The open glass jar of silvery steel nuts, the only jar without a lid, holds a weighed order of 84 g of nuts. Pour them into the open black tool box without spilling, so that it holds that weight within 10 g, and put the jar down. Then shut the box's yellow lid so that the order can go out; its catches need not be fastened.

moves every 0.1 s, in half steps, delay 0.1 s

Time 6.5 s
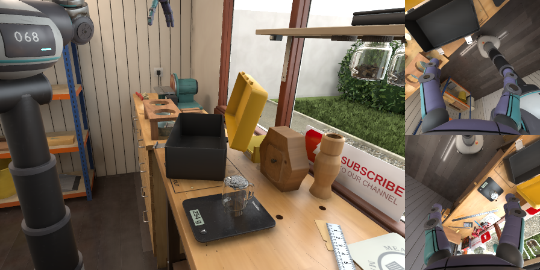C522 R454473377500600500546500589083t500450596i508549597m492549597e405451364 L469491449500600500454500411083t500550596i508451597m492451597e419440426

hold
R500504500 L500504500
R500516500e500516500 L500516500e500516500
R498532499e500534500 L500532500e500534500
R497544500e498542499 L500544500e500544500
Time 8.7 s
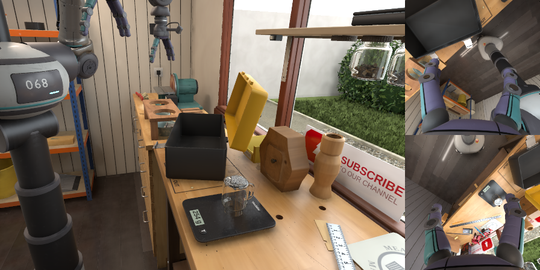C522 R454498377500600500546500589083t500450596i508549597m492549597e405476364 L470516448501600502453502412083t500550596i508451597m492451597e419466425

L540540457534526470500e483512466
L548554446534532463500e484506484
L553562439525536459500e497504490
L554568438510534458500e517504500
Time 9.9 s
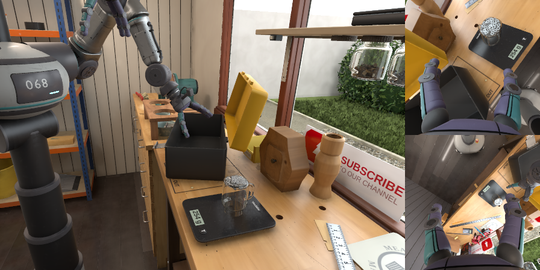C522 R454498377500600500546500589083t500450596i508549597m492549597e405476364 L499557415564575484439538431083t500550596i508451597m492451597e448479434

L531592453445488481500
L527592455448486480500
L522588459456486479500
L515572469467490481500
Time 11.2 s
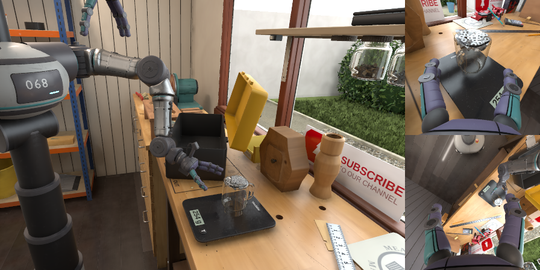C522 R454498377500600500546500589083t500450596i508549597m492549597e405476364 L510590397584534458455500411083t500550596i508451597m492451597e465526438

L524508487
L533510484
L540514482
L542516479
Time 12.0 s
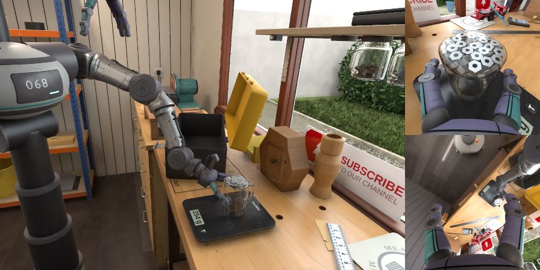C522 R454498377500600500546500589083t500450596i508549597m492549597e405476364 L524596390584534458455500411083t500550596i508451597m492451597e460538431

hold
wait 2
Lt500496500i500504500m500504500
Lt500495500i500505500m500505500
Lt500495500i500505500m500505500
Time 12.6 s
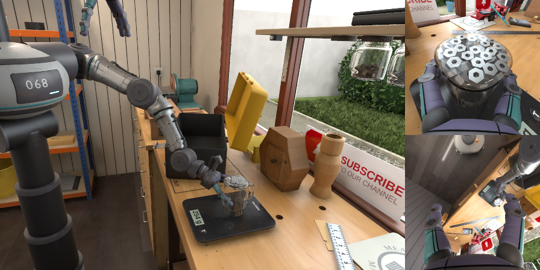C522 R454498377500600500546500589083t500450596i508549597m492549597e405476364 L525596389584534458455500411083t500548596i508453597m492453597e459541430

Lt500496500i500504500m500504500
Lt500496500i500504500m500504500
L500500500i500504500m500504500
Lt500497500i500504500m500504500
Lt500497500i500504500m500504500
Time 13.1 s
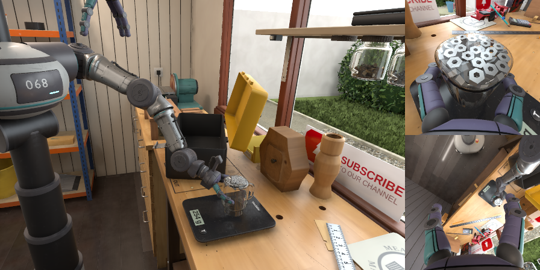C522 R454498377500600500546500589083t500450596i508549597m492549597e405476364 L526596389584534458455500411070t500542596i508460597m492460597e459541430

Li500504500m500504500
Lt500497500i500504500m500504500
Lt500497500i500504500m500499500
Lt500497500i500505500m500499500
Lt500496500i500504500m500504500
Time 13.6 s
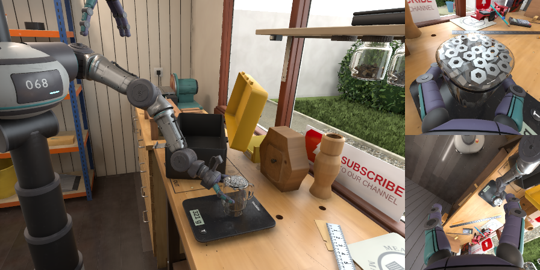C522 R454498377500600500546500589083t500450596i508549597m492549597e405476364 L526596389584534458455500411064t500539596i508464597m492463597e459541430

Lt500483500i500513500m500515500
Lt500472496i500522498m500524498
Lt500468494i500525497m500525497
Lt500467493i500526496m500526496
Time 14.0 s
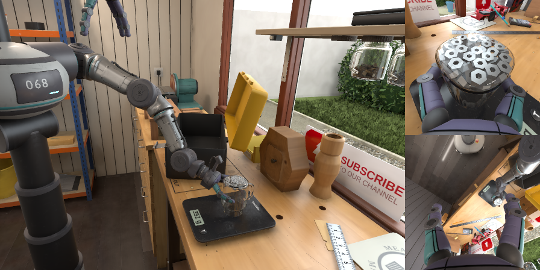C522 R454498377500600500546500589083t500450596i508549597m492549597e405476364 L526596389584534458455500411060t500537596i508466597m492465597e459541430

Lt500468493
Lm500527496
hold
hold
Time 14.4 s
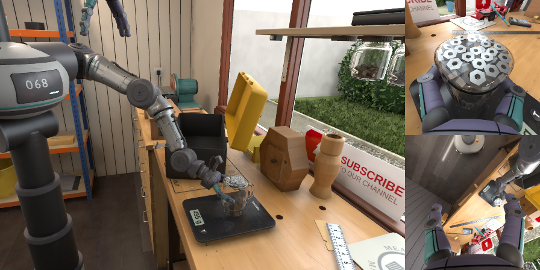C522 R454498377500600500546500589083t500450596i508549597m492549597e405476364 L526596389584534458455500411059t500536596i508466597m492464597e459541430

L497492500
L492482501
L486470502
L480458501
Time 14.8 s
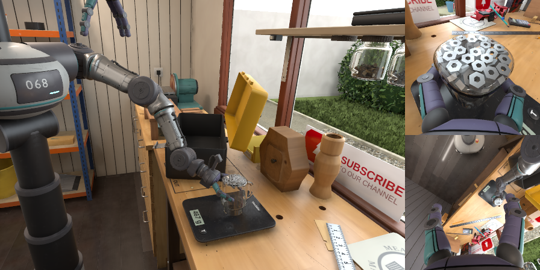C522 R455498377500600500546500589083t500450596i508549597m492549597e405476364 L525595389584534458455500411059t500535596i508466597m492464597e460538431

L474448501
L473444503
L473444507
L470446511
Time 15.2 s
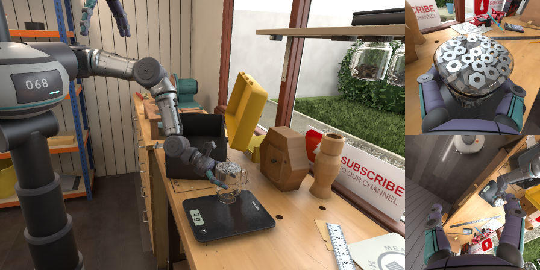C522 R455498377500600500546500589083t500450596i508549597m492549597e405476364 L520584390584534458455500411059t500535596i508466597m492464597e464525434

L470446515
L472448522
L473452527
L473458535
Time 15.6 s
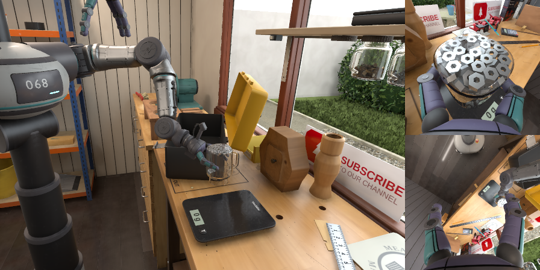C522 R454498377500600500546500589083t500450596i508549597m492549597e405476364 L514573393584534458455500411059t500535596i508466597m492464597e464512440

L476464544
L480470549
L482478553e491474543
L485486556
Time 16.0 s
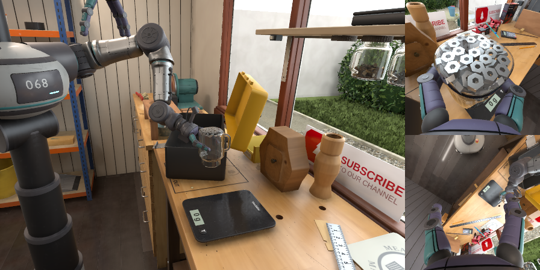C522 R454498377500600500546500589083t500450596i508549597m492549597e405476364 L508565402584534458455500411059t500535596i508466597m492464597e463504449

L487492560
L489496561
L492500560
L492500560
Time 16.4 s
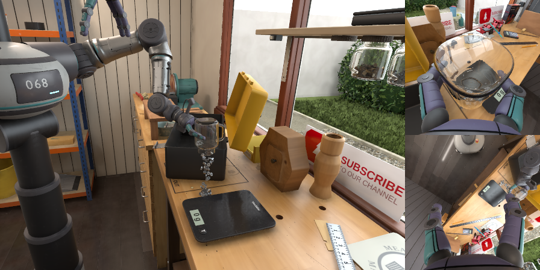C522 R454498377500600500546500589083t500450596i508549597m492549597e405476364 L506563415584534458455500411059t500535596i508466597m492464597e461501460

L490500562
L490498562
L492498560
L492498560
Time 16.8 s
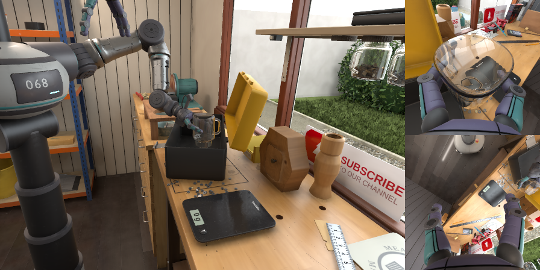C522 R454498377500600500546500589083t500450596i508549597m492549597e405476364 L504563429584534458455500411059t500535596i508466597m492464597e457501472

L490498559
L489500561
L489500561
L492500560
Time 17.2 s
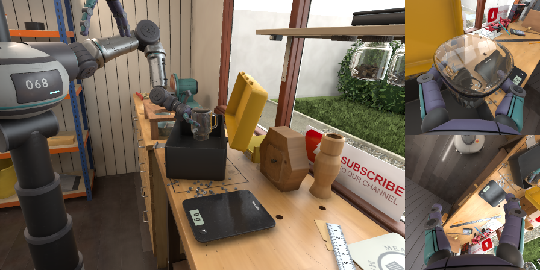C522 R454498377500600500546500589083t500450596i508549597m492549597e405476364 L502563442584534458455500411059t500535596i508466597m492464597e450501483

L493504559e481492516
L493508559e492492504
L492514556e498496499
L492522553e499510504
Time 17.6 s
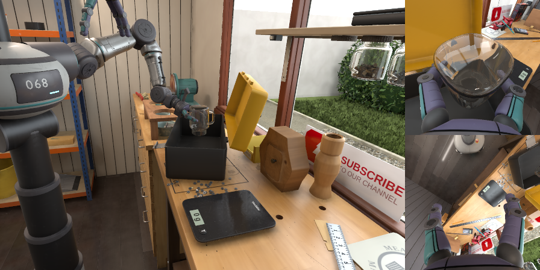C522 R454498377500600500546500589083t500450596i508549597m492549597e405476364 L500564455584534458455500411059t500535596i508466597m492464597e446499487

L493532544
L494540533
L495544521
L498540513
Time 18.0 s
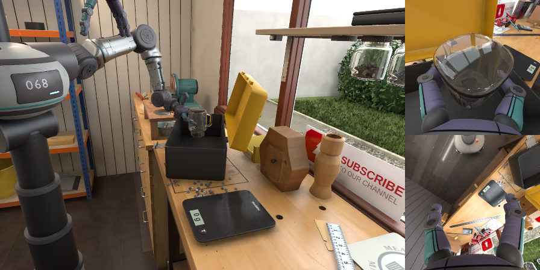C522 R454498377500600500546500589083t500450596i508549597m492549597e405477364 L499571465584534458455500411059t500535596i508466597m492464597e445504490

L499530504
L499520502
hold
hold
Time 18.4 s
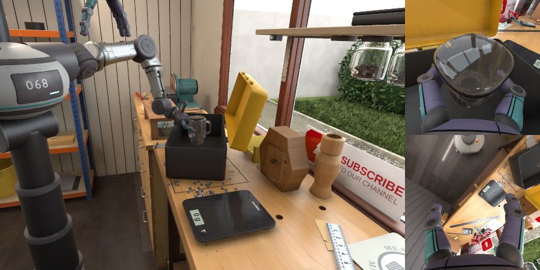C522 R454498377500600500546500589083t500450596i508549597m492549597e405477364 L498578466584534458455500411059t500535596i508466597m492464597e444512493

hold
hold
L498484499
L500466497
L502446484
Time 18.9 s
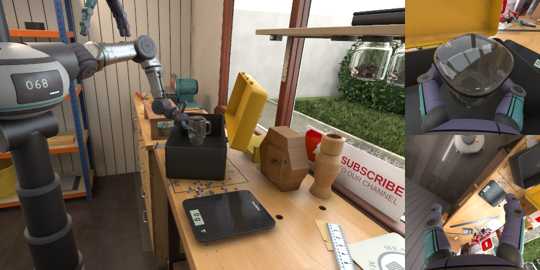C522 R454498377500600500546500589083t500450596i508549597m492549597e405477364 L498578466584534458455500411059t500535596i508466597m492464597e444511493

L503432465
L504442436
L505460410
L506480399
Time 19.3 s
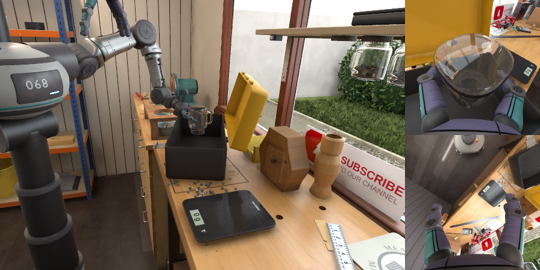C522 R454498377500600500546500589083t500450596i508549597m492549597e405477364 L499565459584534458455500411059t500535596i508466597m492464597e446499486

L507490397
L507496397
L507498394
L507498394
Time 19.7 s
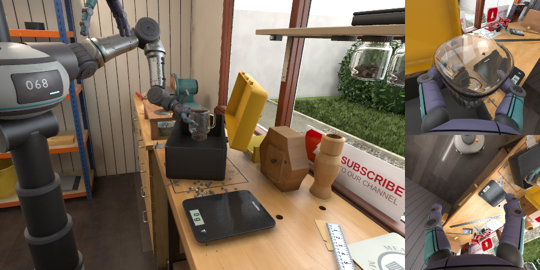C522 R454498377500600500546500589083t500450596i508549597m492549597e405477364 L500563439584534458455500411059t500535596i508466597m492464597e453499478

L507498394e537500406
L507498394
L507500394
L508504395
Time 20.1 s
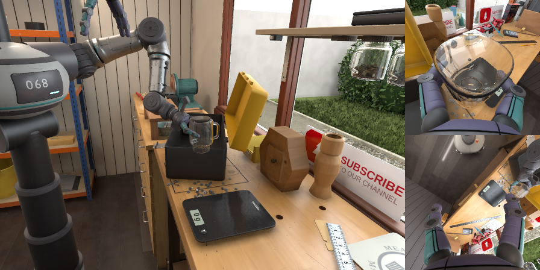C522 R455498377500600500546500589083t500450596i508549597m492549597e405476364 L502563413584534458455500411059t500535596i508466597m492464597e461500458

L510510399
L517522407
L527536416
L535554434
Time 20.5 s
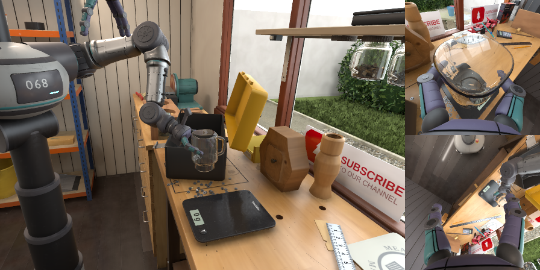C522 R454498377500600500546500589083t500450596i508549597m492549597e405476364 L505566391584534458455500411059t500535596i508466597m492464597e463505439

L540568455
L543576477
L543576494
L538568502
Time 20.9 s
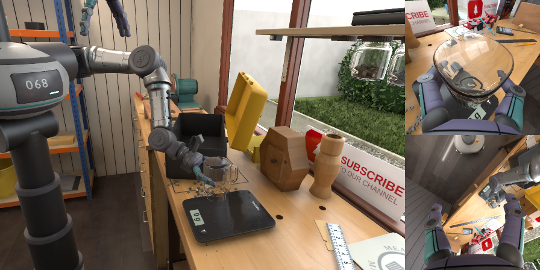C522 R454498377500600500546500589083t500450596i508549597m492549597e405476364 L514580380584534458455500411059t500535596i508466597m492464597e462521428

L530558502
L519542501
L509528501
L502516501
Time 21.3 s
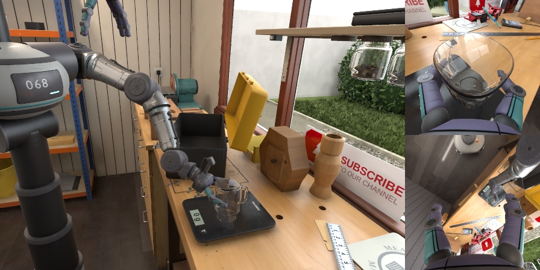C522 R455498377500600500546500589083t500450596i508549597m492549597e405476364 L520593380584534458455500411059t500535596i508466597m492464597e458537425

L499510502t500476497i500520498m500521498
Lt500492500i500507500m500507500
L500500500t500501500i500499500m500499500
hold
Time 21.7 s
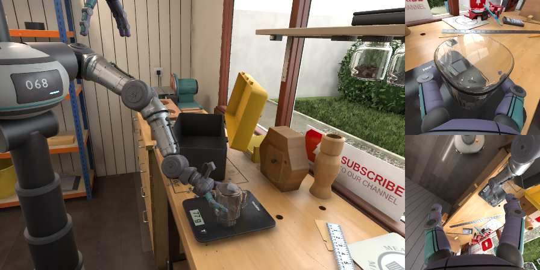C522 R454498377500600500546500589083t500450596i508549597m492549597e405476364 L520596380584534458455500411060t500536596i508465597m492464597e457541425

Lm500499500
Lt500500501i500499500
Lt500502500i500497500m500497500
Lt500507500i500493500m500494500
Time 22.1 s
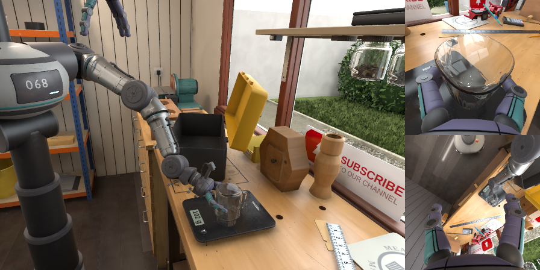C522 R454498377500600500546500589083t500450596i508549597m492549597e405476364 L520596380584534458455500411064t500538596i508464597m492462596e457541425

Lm500494500
Lt500504500
Lm500499500
hold
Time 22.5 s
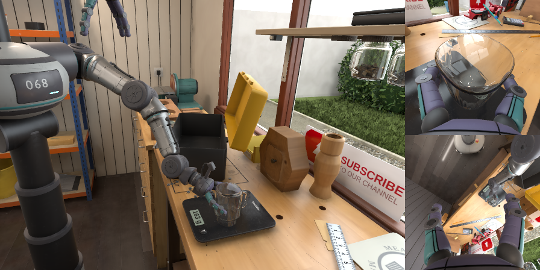C522 R454498377500600500546500589083t500450596i508549597m492549597e405476364 L520596380584534458455500411076t500544596i508458597m492457597e457541425

hold
hold
L492488504
L483472510
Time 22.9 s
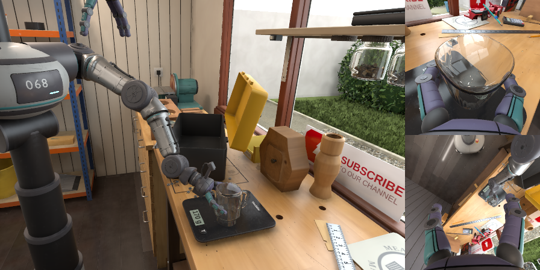C522 R454498377500600500546500589083t500450596i508549597m492549597e405476364 L520596380584534458455500411077t500544596i508457597m492456597e457541425

L471452521502498504500
L459436530503496510500
L461434541506494519500
L468442548511494530500
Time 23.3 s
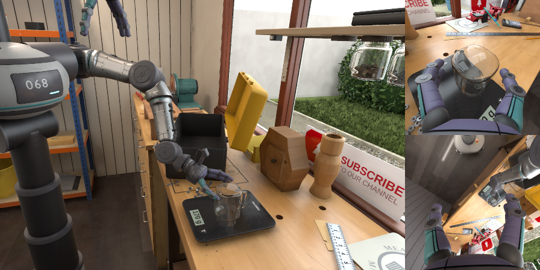C522 R454498377500600500546500589083t500450596i508549597m492549597e405476364 L514587384583537459456500410077t500544596i508457597m492456597e463526430

L476454547512492535500
L483464544512490535500
L489472544513490536500e484430506
L493476541513492536500e477434491
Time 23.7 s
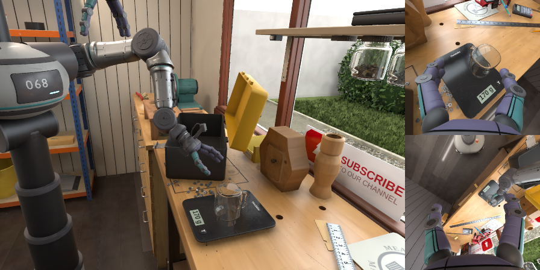C522 R454498377500600500546500589083t500450596i508549597m492549597e405476364 L509576394574559468462497407077t500544596i508457597m492456597e463506437

L494478540512492535500
L494478540513490536500
L495478541514490535500
L497476539511490533500
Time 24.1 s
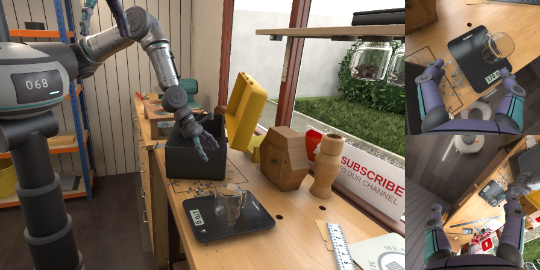C522 R454498377500600500546500589083t500450596i508549597m492549597e405477364 L507572404556580480469497405077t500544596i508457597m492456597e457493432

L499476536510490531500
L497478535510490531500
L496486529509494526500
L496492519506496516500
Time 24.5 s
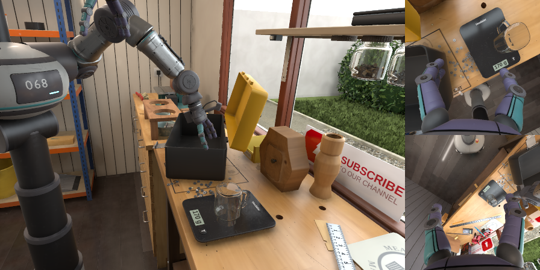C522 R454498377500600500546500589083t500450596i508549597m492549597e405477364 L507568411540591489476499403077t500544596i508457597m492456597e448492415

L497496508
L499498502
L499500502502500501500
L499500502
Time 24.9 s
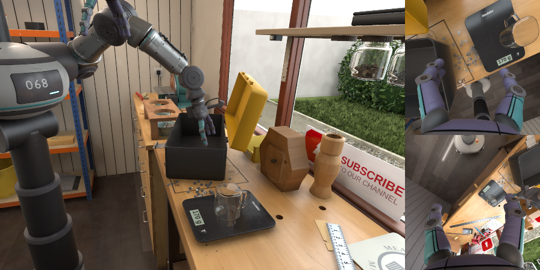C522 R454498377500600500546500589083t500450596i508549597m492549597e405477364 L506566414531595493478500402077t500544596i508457597m492456597e448493414

hold
hold
Li500499500m500499500
Lt500502500i500497500m500497500
Lt500505500i500495500m500496500
Lt500505500i500495500m500496500
Lm500497500
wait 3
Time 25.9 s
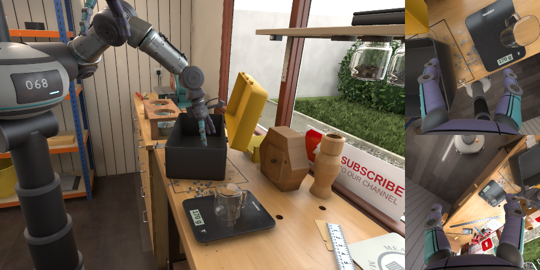C522 R454498377500600500546500589083t500450596i508549597m492549597e405477364 L506566414530595494478500402083t500550596i508451597m492451596e448493414

L500500500
R500508500e500506500 L500508500e500506503
R500522500e500520500 L500520500e500520503
R497534500e498534499 L500534500e500534500
R497546500e496540495 L500546500e502544501
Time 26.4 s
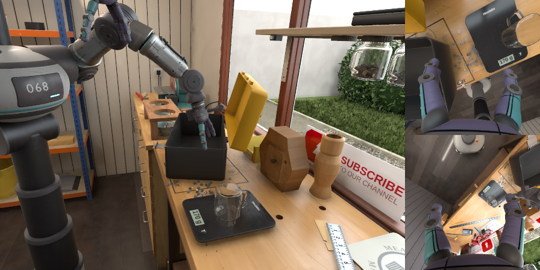C522 R455502377500600500546500589083t500450596i508549597m492549597e405478364 L506569414530595494479500402083t500550596i508451597m492451596e448495414

R498552499e496540495 L500552500e504548501
R500548500e498540496 L500550500e503546500
R499542502e498540499 L497542500e500542500
R499540502e500540500 L497540500e500540500
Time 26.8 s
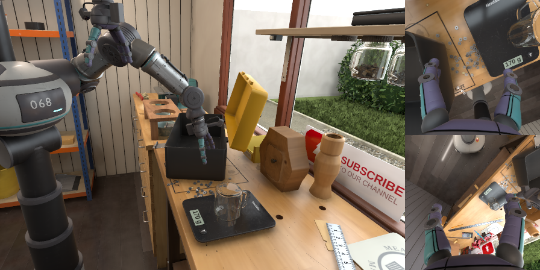C522 R454512377500600500546500589083t500450596i508549597m492549597e404487363 L506580414530595494478500402083t500550596i508451597m492451596e449506415

R500538500e502542501 L500538500e498540499
R500538500e500540500 L500538500e500540500
R500538500e500540500 L500536500e500538500
R498534499e500540503 L500534500e497536500
